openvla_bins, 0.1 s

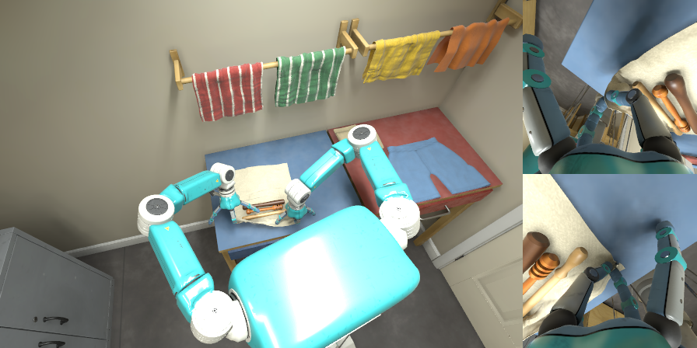R 138 181 1139, 6 56 83, 22 80 -56, 0, tips 0 -4 125, 79 0 120, 0 8 125, -76 0 122. L -107 179 1106, 15 85 51, -18 -48 86, 0, tips 0 3 120, 95 0 109, 0 -10 119, -97 0 107. Base. Camera 1868, -5 -56 -83

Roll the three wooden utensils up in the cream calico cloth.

127 126 125 123 128 128 0 128 128 128 126 128 129 128 128 128 128 128 128 128 128 127 128 128 128 0 128 128 128 128 128 128 128 128 128 128 128 128 128 128 128
